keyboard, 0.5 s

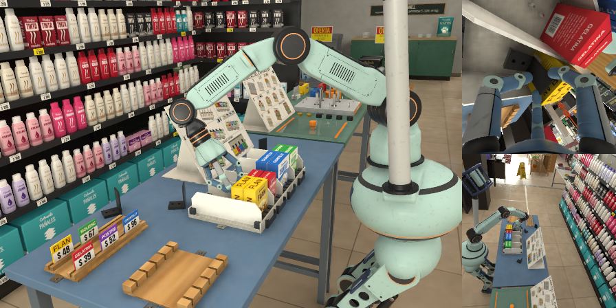R -13 472 1007, 52 82 -24, 74 -57 -35, 34, tips 0 -21 143, 26 10 145, -25 9 145. Base. Camera 565, -1 35 94, 100 3 0

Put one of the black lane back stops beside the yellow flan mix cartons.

> a1 f4 x15
